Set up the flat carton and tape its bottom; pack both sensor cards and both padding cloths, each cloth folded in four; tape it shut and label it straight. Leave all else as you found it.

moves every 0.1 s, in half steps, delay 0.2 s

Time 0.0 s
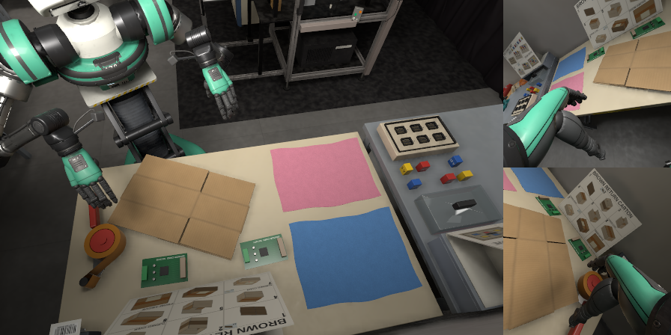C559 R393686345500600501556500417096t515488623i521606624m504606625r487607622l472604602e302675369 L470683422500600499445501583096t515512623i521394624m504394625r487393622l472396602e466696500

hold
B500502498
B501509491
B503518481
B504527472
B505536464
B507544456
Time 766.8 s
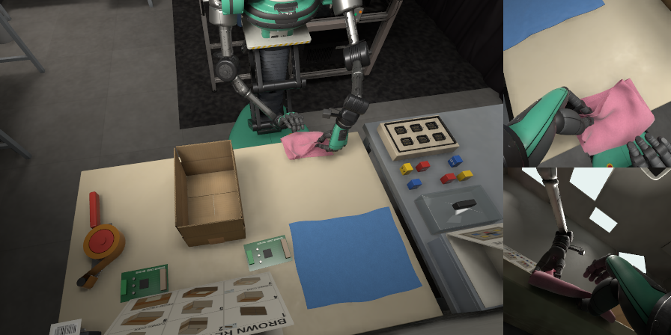C559 R549724424529487405498401513038t515520624i521574625m504574625r487574622l473576609e475704494 L565721409461580545487447584000t516456624i523446627m502453625r487453622l473451609e605685489

R500506497504500501500t501509498i500495499m500498499r500497500l500495500
R498506499t500499500i500499500m500499500r500497500l500499500
R498506499t500501501i500497501m500496501r500494500l500495500
R501506498502500501500i500498501m500496501r500494500l500495500
R501504498i500495500m500495500r500494500l500495500
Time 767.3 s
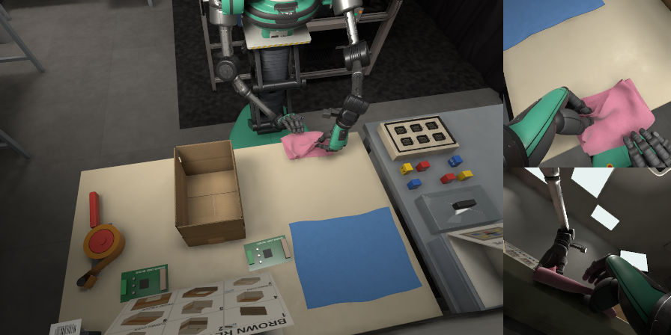C559 R549726424529490405498401510025t516528623i521567625m504569625r487568622l473571609e475704494 L565721409461580545487447584000t516456624i523446627m502453625r487453622l473451609e605685489

R500504500503500500500t500504500i500493500m500494500r500494500l500494500
Rt500505500m500494500r500494500l500494500
Ri500494500m500494500r500494500l500494500
R500500500t500505500i500493500m500494500r500494499l500494500
Rt500505500i500493500m500494500r500494499l500494500
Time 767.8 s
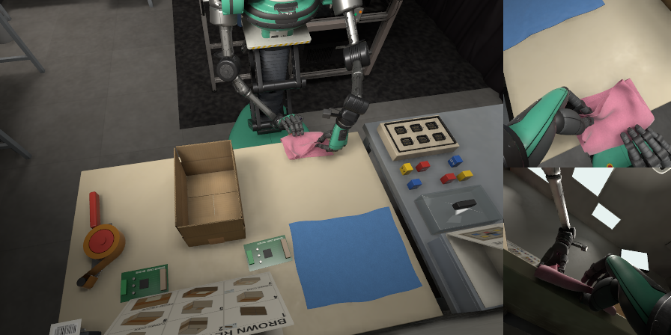C559 R549727423529491405499400509015t515530624i521560626m504561626r487558622l473562610e476704495 L565721409461580545487447584000t516456624i523446627m502453625r487453622l473451609e605685489

Rt500505500i500493500m500494500r500494500l500494500
Rt500505500i500493499m500494500r500495500l500494500
Rt499506500i500494498m500494499r500496500l500494499
Rt500508499m500494499
Rt501518494i499489496m500494497
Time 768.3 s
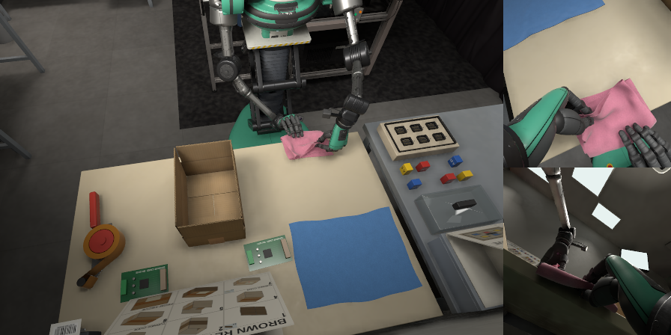C559 R549727423529491405498400509002t515535625i521552626m504552626r487550622l473553610e476704495 L565721409461580545487447584000t516456624i523446627m502453625r487453622l473451609e605685489

Rt503533484i497480491m501490494
Rt506544475i496474487m502486492
hold
hold
Rt506544476m504487493
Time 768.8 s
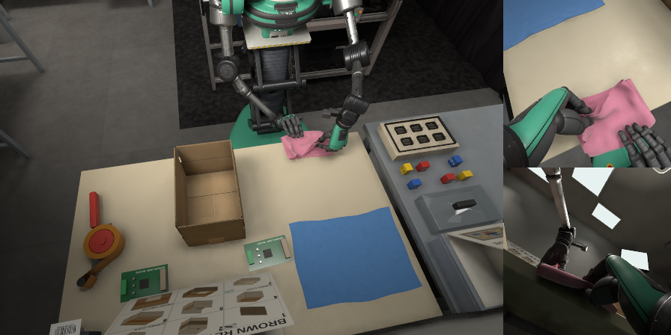C559 R549727423529491405498400509000t515536625i522550626m503551626r487548622l473549609e476704495 L565721409461580545487447584000t516456624i523446627m502453625r487453622l473451609e605685489

Rm504486493 Lt504463478
L501498498t503474486i497519491m502505496r500497500l499497500
L500498497t500490496i498510496m502500499r500496500l499496500
Rt506545476m503486492 L501498496t499507500i499495499m501491500r500491500l499489501
L500498494t499504501i500502499m501495501r500496500l500495500
L501498493t498510501i499498498m501490500r500493500l500494500
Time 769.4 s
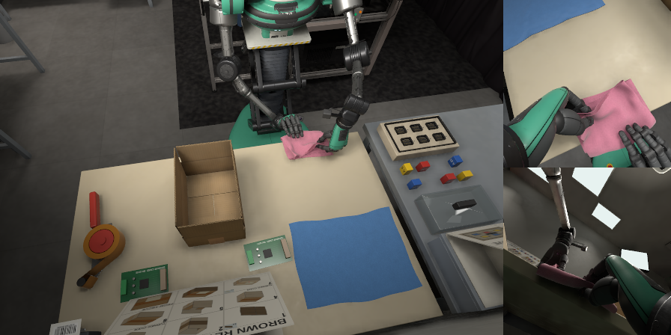C559 R549727423529491405499400509000t515536625i522550626m503551627r487548622l473549609e476704495 L565721409461580545487447584000t516456624i522445627m503451625r487450622l472448609e605685488

Lt499505500i500499499m501495500r500497500l501497499
L503498497t500508500i500492500m500492500r500492500l500493500
Lt500502500i500497500m500499500r500497500l500497500
L500498497t500506500i500493500m500494500r500493500l500493500
Lt500509500i500491500m500491500r500491500l500491500
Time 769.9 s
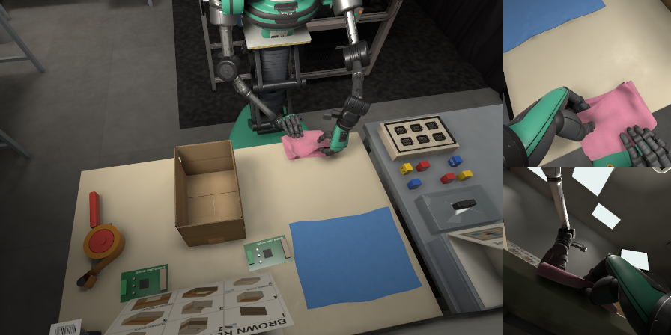C559 R549727423529491405499400509000t515536625i522551626m503551627r487548622l473549609e476704495 L566721407461580545487447584012t515467624i521440625m504440625r487440622l472438609e604684487

Ll500491500
hold
Lr500496500
hold
Lr500496501
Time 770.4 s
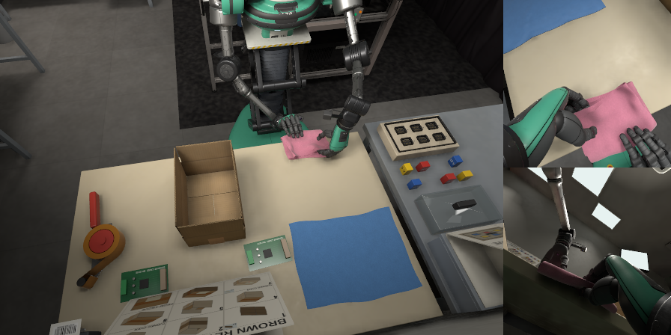C559 R549727423529491405499400509000t515536625i522551626m503551627r487548622l473549609e476704495 L565720407461580545487447584030t514476624i521430625m504431625r488432621l472428609e604684487

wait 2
L502496494
L506492487t501501500m499498500r500495501l500499500e508486488
L509488481m500499500
L511484478i500499500m500499500r500499500
L510478477r500501499e504474480
L511476478t500501500i500499500l500499500e511470481
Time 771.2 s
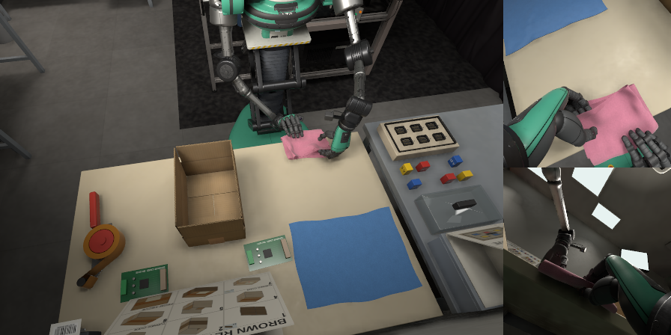C559 R549727423529491405498400509000t515536625i522551626m503551627r487548622l473549609e476704495 L567719405461580545486447584032t515477624i521430625m504429625r488427622l472427609e605682485

L511476481497500497500i500499500r500501500e510476485
L510476482494500498500i500499500m500499500l500499500e507484492
L510474485490502496500
L510472488488502495500t500501500i500499500m500499500r500499500l500499500
L509472489488500495500
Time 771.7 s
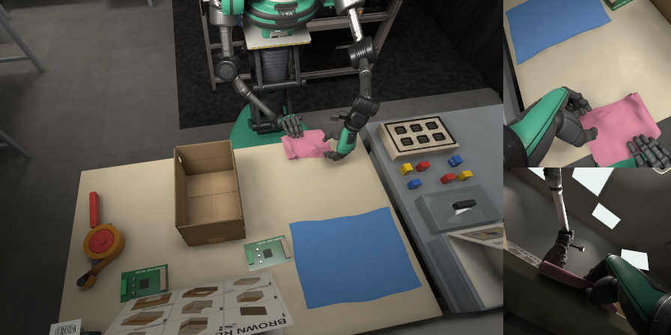C559 R549727423529491405499400509000t515536625i522551626m503551627r487548622l473549609e476704495 L569714399462581543486448585034t515477624i521429625m504429625r488428622l472426609e606675481

L509472489488500495500
L508472491488500495500
L507476492491500495500t500501500m500499500
L505482494493500496500
L504486495
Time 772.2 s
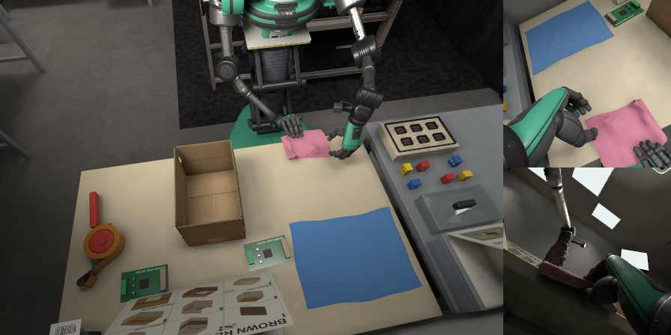C559 R549727423529491405499400509000t515536625i522551626m503551627r487548622l473549609e476704495 L572706396465587535485458590035t515478624i521428625m504428625r488427622l472425609e609674481

hold
hold
hold
R500494500506500502500 L506490502498504499500
R500488500513500503500 L512482505496508499500
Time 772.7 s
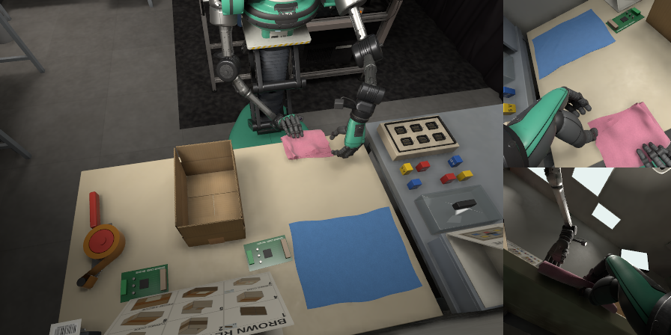C559 R549727423529491405499400509000t515536625i522551626m503551627r487548622l473549609e476704495 L573704395467589532484462591037t515479624i521428625m504427625r488427622l472425609e610674481

R500482500519500503500 L519472506494510498500
R500478500523500504500 L520468507494512498500
R500476500526500504500 L525466508494514498500
R500474500526500504500 L523466507494514498500
R502474501524500505500 L523468507493514499500
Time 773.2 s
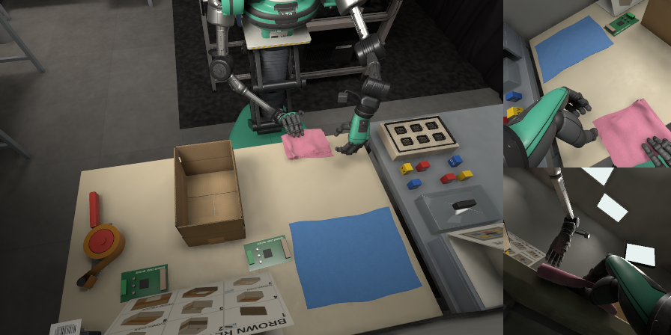C559 R549725423529504404501400496000t515536626i522551626m503551627r487548622l473549609e467704497 L576699396470591531490465593037t515479624i521428625m504427625r488427622l472425609e612673482

R500474500524500505500 L520470507493514499500
R500474500526500504500 L520474507496514499500
R500474500526500504500 L520474507496514499500
R500474500524500505500 L519476506494512498500
R501474498524500505500 L519478506494512498500
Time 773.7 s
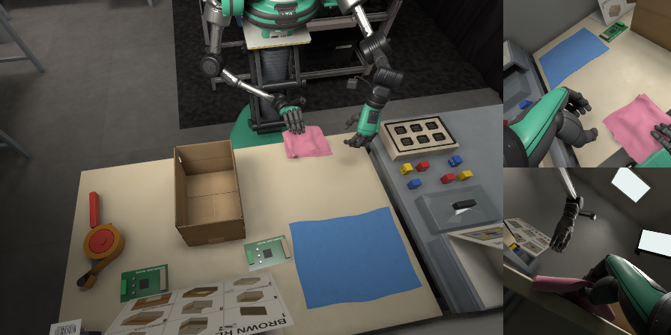C559 R549719423528527408505404473000t515536626i522551626m503551627r487547622l473549609e458704502 L582691398476593529501471596037t515479624i521428625m504427625r488427622l472425609e617671483

R500472497526500504500 L517480504496510499500
R500474497526500504500 L515482505496508499500
R501474496526502504500 L515482505496508499500
R501474496524502505500 L515484505496510499500
R502474494524500505500 L515484505497510500500
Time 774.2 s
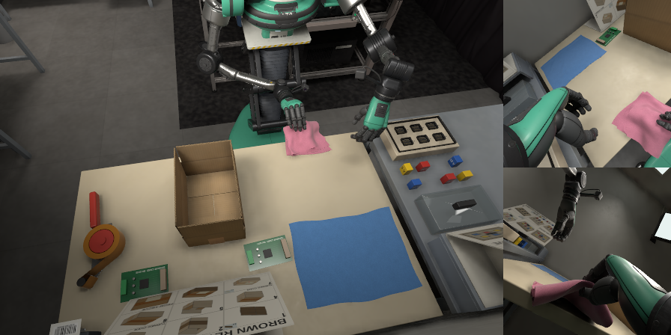C559 R549713423527549417509413451000t515536626i522550626m503551627r487547622l473549609e455704507 L587686399480594526510475596037t515479624i521428625m504427625r488427622l472425609e620669484

R501474493526500504500 L512486505496508499500
R501472493526500504500 L512486505496508499500
R501472493526500504500 L512488505497508497500
R501472493526500504500 L513486503497508497500
R501472493527500505500 L513486503496508499500
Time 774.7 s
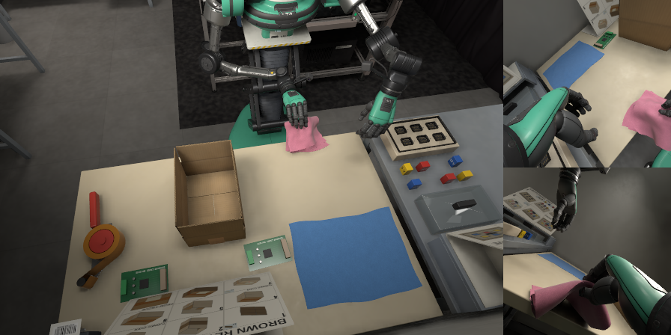C559 R550707422524568431512427433000t515536626i522550626m503551627r487547622l473549609e457705507 L591682400483596524518479596037t515479624i521428625m504427625r488427622l472425609e623668485

R501472493526500507500 L513488503496510499500
R502468494524500505500 L513488506496510499500
R501468493526502504500 L515488505497508500500
R501466496526500504500 L516488506497508500500
R501466496526500504500e528486450 L516488506496510499500
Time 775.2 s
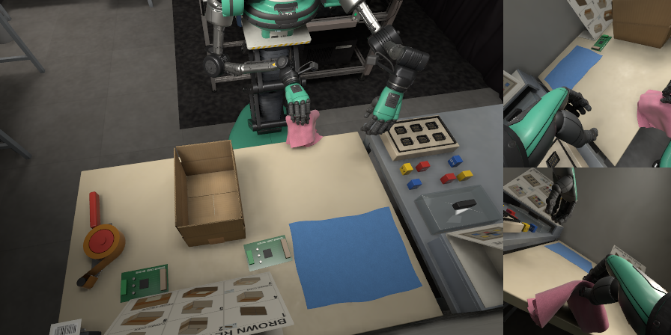C559 R550701420521583448514445418000t515536626i522550626m503551627r487547622l473549609e463705501 L594679401486597522525482595037t515479624i521428625m504427625r488427622l472425609e625667486

R501464496524500505500e520476435 L516488506494512498500
R500460494524500505500e518470431 L519488506494512498500
R498456496523500504500e519468432 L520488507494512498500
R498452496523502504500e521464433 L522488508494514498500
R498450496523502504500e521460433 L522488508496514499500
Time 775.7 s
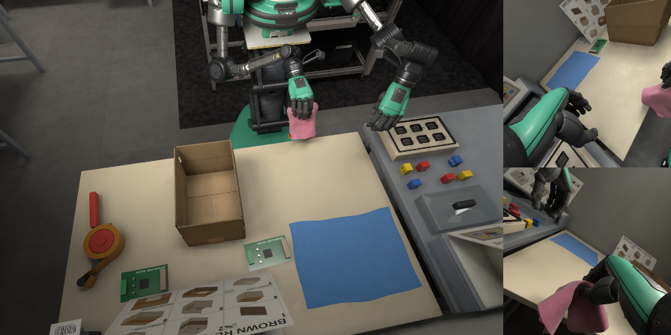C559 R550692420518593468516465408000t515536626i522550626m503551627r487547622l473549609e470701487 L599676402489598519534486593037t515479624i521428625m504427625r488427622l472425609e627666487

R498448496523500504500e521454436 L523486507494512498500
R498448496523500504500e521452439 L523490507494512498500
R498448496523500504500e520448443 L522490508493514499500
R497448497523500504500e518446446 L522492508494514500500
R497448497520500504500e514446451 L522494508494512498500
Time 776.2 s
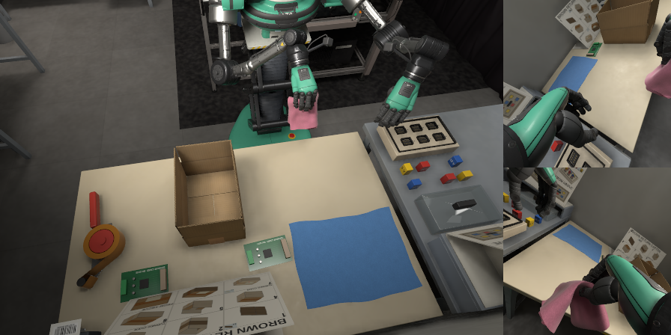C559 R549680420514598487517485403000t515536626i522550626m503551626r487547622l473549609e475690471 L605673404493599514544490589037t515479624i521428625m504427625r488427622l472425609e630665489

R497450497517500502500e510446455 L520494507494512498500
R498452499513500501500e504448461 L520496507494514498500
R497452497509500502500e499448465 L520496507496512499500
R497454497507500501500e492444467 L520496507496512499500
R497454497507500501500e485436466 L520496507494512498500
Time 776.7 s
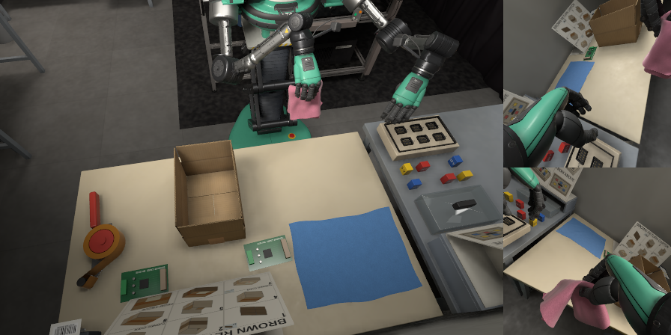C559 R549668420512599504517502401000t515536626i521550626m503551626r487547622l473549609e478676459 L610672405496599509555494584037t515479624i521428625m504427625r488427622l472425609e633664491

R498452499507500501500e481432467 L520496507494512498500
R497452500507500501500e484434473 L520496507494512498500
R497452500507500501500e487438478 L522498508494512498500
R498454499507500501500e490442481 L520498507494512498500
R498458499507500501500e492448485 L518498507496512499500
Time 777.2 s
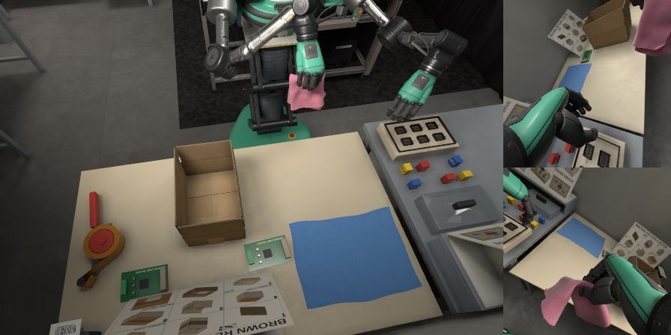C559 R548656420510599510517508402000t515536626i521550626m503551626r487547622l473549609e474660450 L616671407499600505563497577037t515479624i521428625m504427625r488427622l472425609e635663494

R498464499506500500500e494456489 L516498506496510499500
R498470499504500498500e497468495 L512498505497508500500
R497480500503500500500e498478496 L507500504497506500500
R499488502 L504500501
hold
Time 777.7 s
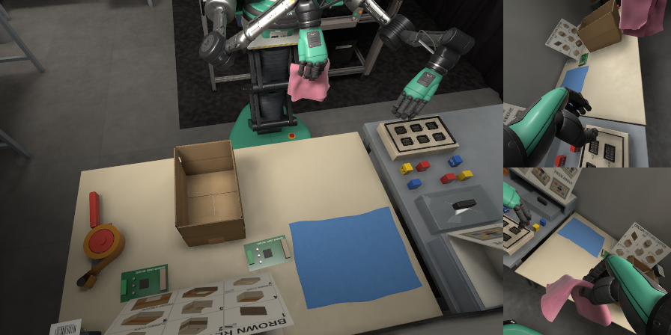C559 R548646419510598515516514402000t515536626i521550626m503551626r487547622l473549609e473648447 L620671408500600500570500571037t515479624i521428625m504427625r488427622l472425609e637663495

hold
hold
R500500500
hold
hold
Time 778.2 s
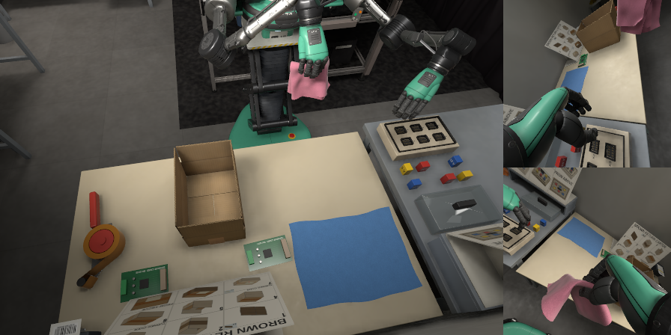C559 R548644419509598516516514402000t515536626i521550626m503551626r487547622l473549609e473646447 L621671408500600500571500570037t515479624i521428625m504427625r488427622l472425609e637663495

hold
hold
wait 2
B502496500
B506488500
B511479500
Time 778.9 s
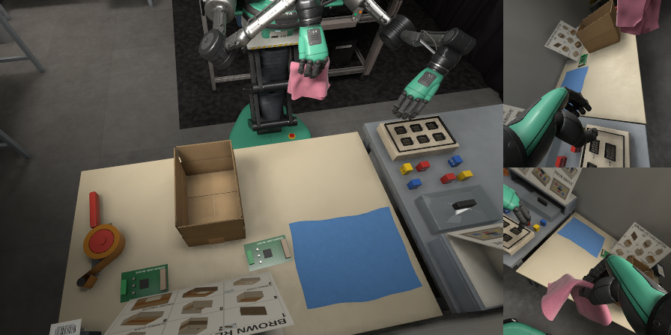C559 R548645419509598516516514402000t515536626i521550626m503551626r487547622l473549609e473646447 L621671408500600500571500570037t515479624i521428625m504427625r488427622l472425609e637663495

L491498495501500498500 B515471500
B519463500
B523455500
B526449500
B529445500
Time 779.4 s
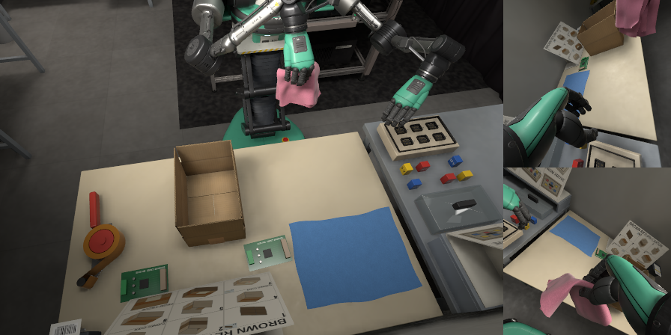C559 R535645410509598516516514402000t515536626i521550626m503551626r487547622l473549609e462646439 L608671399500600500571500570037t515479624i521428625m504427625r488427622l472425609e626663487

B531441500
L498500499 B533438500
B533436500
B533436500
B533437500
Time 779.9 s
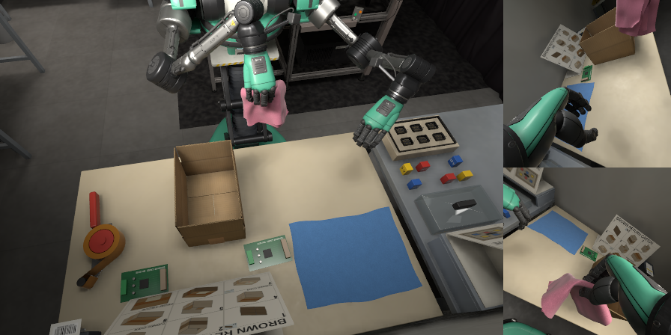C559 R508645389509598516516514402000t515536626i521550626m503551626r487547622l473549609e436646419 L581671378500600500571500570037t515479624i521428625m504427625r488427622l472425609e600663467

B532439500
B530443500
B527448500
B524454500
B520460500
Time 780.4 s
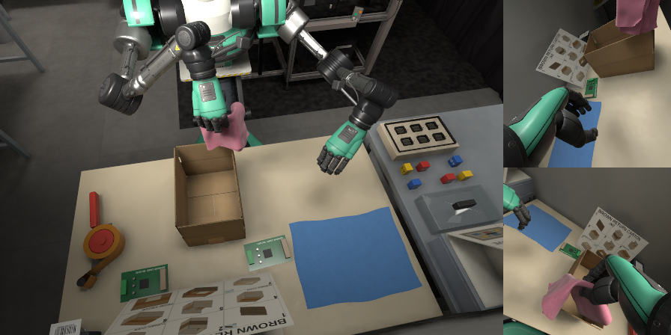C559 R479645368510598516516514402000t515536626i521550626m503551626r487547622l473549609e407646397 L553671357501600500571500570037t515479624i521428625m504427625r488427622l472425609e571663446

B516468500
B512477500
B508486500
hold
hold
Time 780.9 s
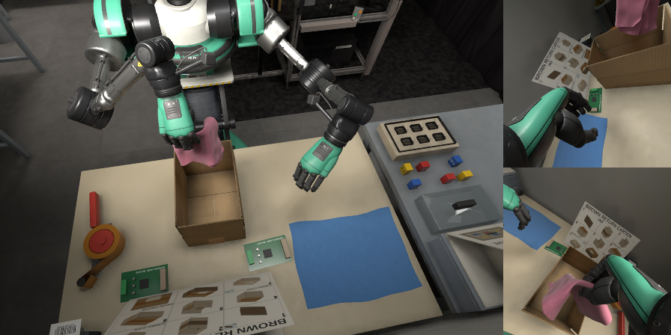C559 R464645356510598516516514402000t515536626i521550626m503551626r487547622l473549609e390646384 L537670345501600500571499570037t515479624i521428625m504427625r488427622l472425609e554663433

hold
hold
hold
hold
L500500500
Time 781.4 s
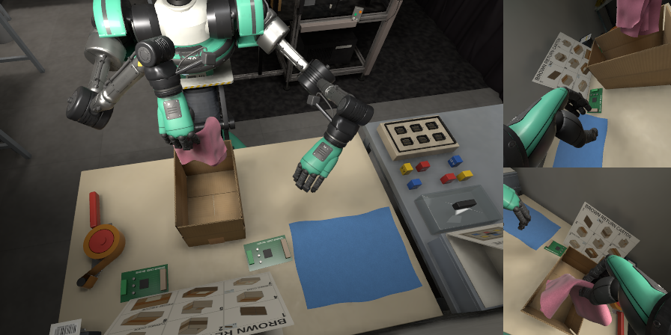C559 R464644356509598516516514402000t515536626i521550626m503551626r487547622l473549609e389646383 L537671345500600500571500570037t515479624i521428625m504427625r488427622l472425609e553663432

hold
hold
hold
hold
hold
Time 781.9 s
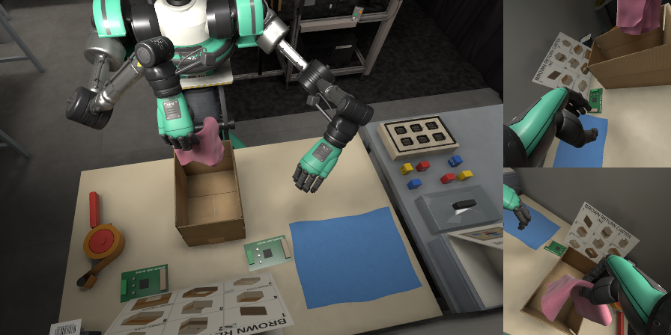C559 R464645356509598516516514402000t515536626i521550626m503551626r487547622l473549609e389646383 L537671345500600500571500570037t515479624i521428625m504427625r488427622l472425609e553663432

hold
hold
hold
hold
hold
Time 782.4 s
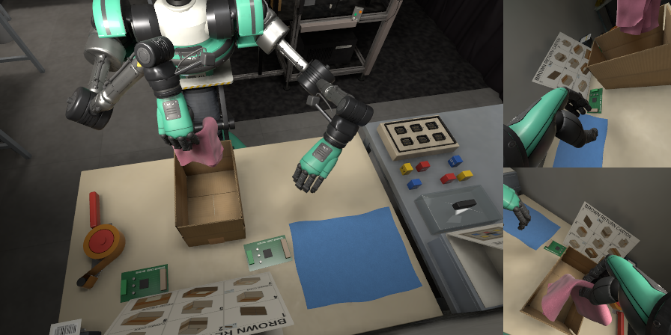C559 R464645356509598516516514402000t515536626i521550626m503551626r487547622l473549609e389646383 L537671345500600500571500570037t515479624i521428625m504427625r488427622l472425609e553663432

hold
hold
hold
hold
hold
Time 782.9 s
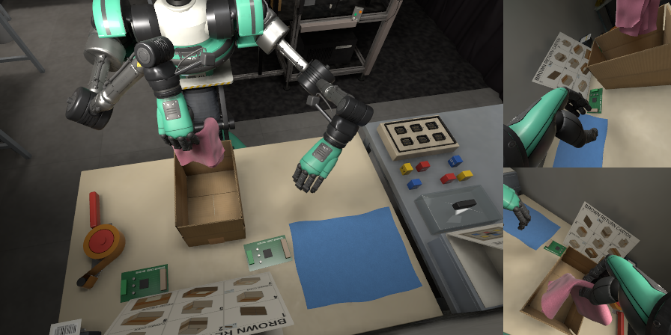C559 R464645356509598516516514402000t515536626i521550626m503551626r487547622l473549609e389646383 L537671345500600500571500570037t515479624i521428625m504427625r488427622l472425609e553663432

hold
hold
hold
hold
hold
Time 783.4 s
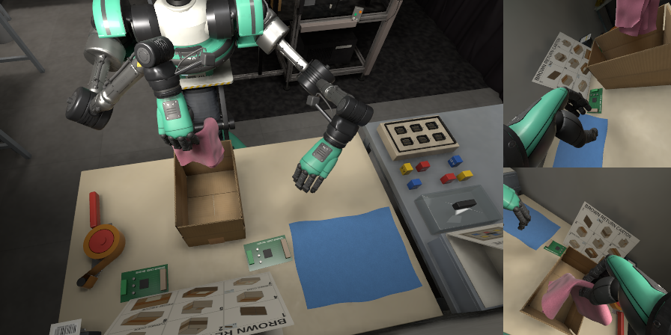C559 R464645356509598516516514402000t515536626i521550626m503551626r487547622l473549609e389646383 L537671345500600500571500570037t515479624i521428625m504427625r488427622l472425609e553663432

hold
hold
hold
hold
R500510497503500500500
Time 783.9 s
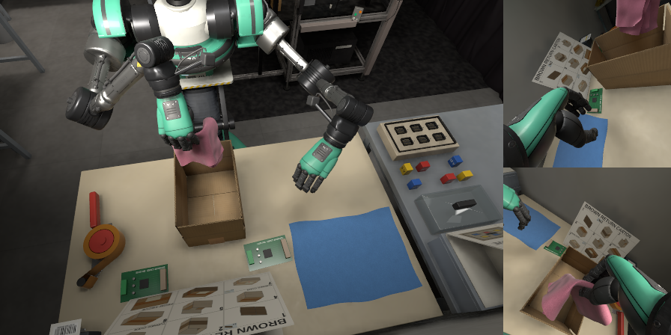C559 R464645356509598516516514402000t515536626i521550626m503551626r487547622l473549609e389646383 L537671345500600500571500570037t515479624i521428625m504427625r488427622l472425609e553663432

R501520493507500501500e492502501
R501532490510500501500e484494500
R501538487511500502500e479492500
R501544487511500502500e482494500
R502544489513500501500e482494500
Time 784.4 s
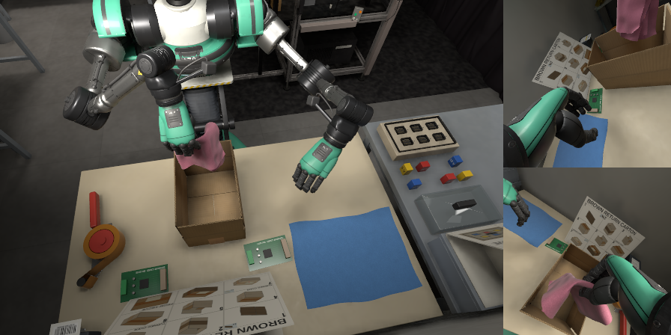C559 R464650355509597521516519403000t515536626i521550626m503551626r487547622l473549609e387646383 L537671345500600500571500570037t515479624i521428625m504427625r488427622l472425609e553663432

R501544493513500501500e484492500
R500544494514500502500e486492501
R500546497513500503500e489494501
R500546497511500502500e493504502
R500544500511500502500
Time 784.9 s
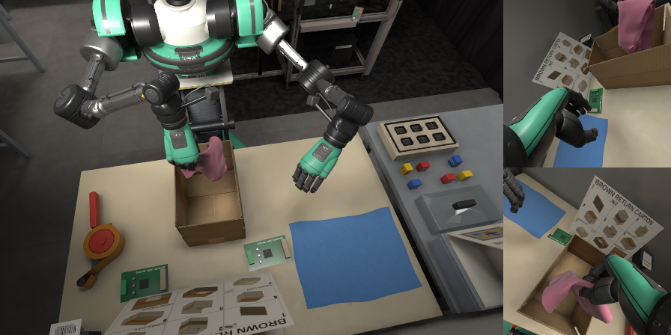C559 R464661353507594533516531406000t515536626i521550626m503551626r487547622l473549609e383644383 L537670345500600500571500570037t515479624i521428625m504427625r488427622l472425609e553663432

R500544500513500501500
R500548500514500502500
R500546500513500503500
R499546502511500502500
R500546503511500502500
